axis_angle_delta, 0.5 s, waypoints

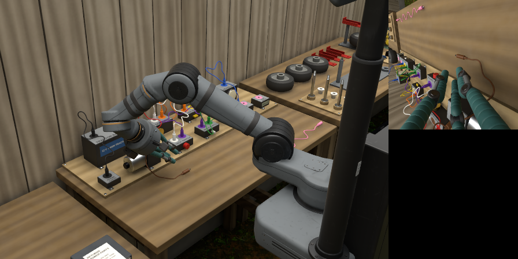R 588 58 77, 0 -70 -72, -74 48 -47, 21. Base. Camera -398 932 937, 61 -61 -50, -70 -71 1

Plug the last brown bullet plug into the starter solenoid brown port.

position: -0.1 -1.2 -2.4; rotation: -0.69 0.53 0.49 16.7
